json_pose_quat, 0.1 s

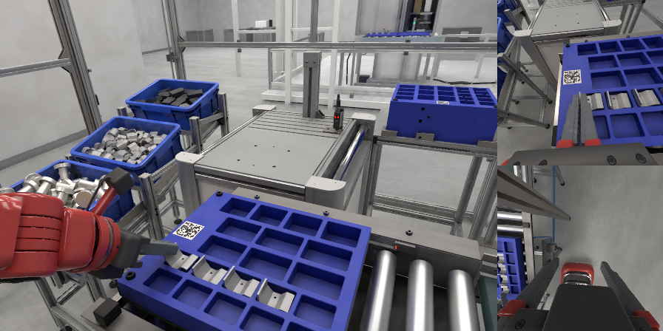R 704 20 239, 0 0 -100, 0 -100 0, 80. L 405 370 43, -1 74 -67, 100 0 0, 2. Camera 718 93 384, -43 78 -45, 89 46 -5
{"right": {"position": [0.704, 0.020, 0.239], "rotation": [0.001, 1.000, 0.000, -0.001], "gripper": 0.080}, "left": {"position": [0.405, 0.370, 0.043], "rotation": [0.290, -0.645, -0.646, -0.286], "gripper": 0.002}}

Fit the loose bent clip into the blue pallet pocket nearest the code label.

{"left": {"position": [0.404, 0.370, 0.036], "rotation": [0.287, -0.645, -0.648, -0.286], "gripper": 0.005}}
